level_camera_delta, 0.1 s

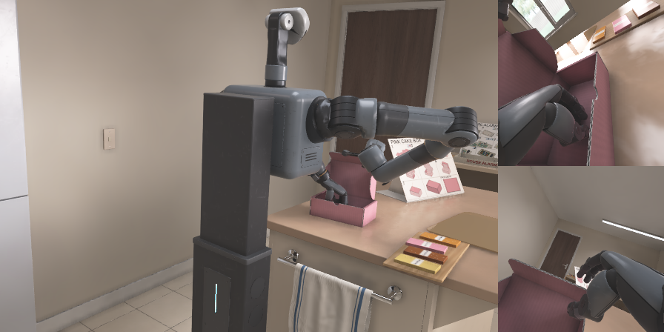R 467 314 1666, 10 63 77, 41 -73 55, 49, tips 17 14 123, 27 80 125, 6 80 125, -13 40 67. L 366 538 1683, 0 100 0, -100 0 4, 10, tips 17 -34 124, 25 -60 125, 6 -60 125, -13 -40 66. Base. Camera 557, 1 22 98, 100 -5 0

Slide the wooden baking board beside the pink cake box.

R501496500485500510505t500497500i500503500m500503500r500500499 L499513499499500500499t503499500i500501500m500500500r500500500 B500500500
